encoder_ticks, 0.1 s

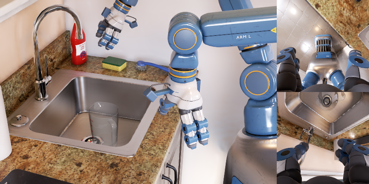R joints 59 9 2 83 15 48 -149, 354 -639 1190, 51 -15 -85, 19 98 -6, 64, tips 0 -44 116, 15 42 117, -15 42 117. L joints -37 29 -7 80 -14 82 124, 447 -5 1227, 0 0 -100, 0 -100 0, 115, tips 0 72 116, 15 -71 117, -15 -71 117. Torso joints 227. Camera 920 670 1766, -41 -77 -49, -88 47 0
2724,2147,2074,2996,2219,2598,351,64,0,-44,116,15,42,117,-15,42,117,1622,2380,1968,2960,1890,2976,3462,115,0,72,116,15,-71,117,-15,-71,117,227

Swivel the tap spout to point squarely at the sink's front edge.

2820,2183,2087,2983,2431,2539,174,56,0,-38,115,15,37,116,-15,37,116,1622,2380,1968,2961,1890,2976,3463,115,0,72,116,15,-71,117,-15,-71,117,227
